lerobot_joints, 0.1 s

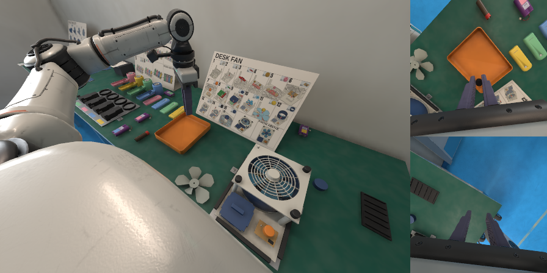R joints 119 80 -99 130 -74 102 -64, 315 -329 137, 0 0 -100, -90 -43 0, 40. L joints 102 70 -88 101 96 -103 2, 432 389 130, 0 1 -100, 50 87 1, 17. Torso joints 273. Base. Head 40 46. Camera 132 52 443, 53 45 -72, 64 -77 0
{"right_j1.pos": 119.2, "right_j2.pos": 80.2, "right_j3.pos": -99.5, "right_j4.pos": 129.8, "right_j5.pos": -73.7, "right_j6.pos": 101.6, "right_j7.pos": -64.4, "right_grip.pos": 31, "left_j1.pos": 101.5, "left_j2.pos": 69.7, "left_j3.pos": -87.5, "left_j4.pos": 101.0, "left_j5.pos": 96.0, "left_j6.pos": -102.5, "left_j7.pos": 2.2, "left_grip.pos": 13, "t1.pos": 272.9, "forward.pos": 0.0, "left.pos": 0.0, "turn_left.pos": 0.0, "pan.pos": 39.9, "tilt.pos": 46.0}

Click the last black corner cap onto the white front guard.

{"right_j1.pos": 119.0, "right_j2.pos": 80.4, "right_j3.pos": -99.6, "right_j4.pos": 129.9, "right_j5.pos": -74.0, "right_j6.pos": 101.3, "right_j7.pos": -64.5, "right_grip.pos": 31, "left_j1.pos": 102.1, "left_j2.pos": 62.9, "left_j3.pos": -89.0, "left_j4.pos": 103.8, "left_j5.pos": 98.2, "left_j6.pos": -100.2, "left_j7.pos": 11.9, "left_grip.pos": 0, "t1.pos": 274.8, "forward.pos": 0.0, "left.pos": 0.0, "turn_left.pos": 0.0, "pan.pos": 39.9, "tilt.pos": 46.0}
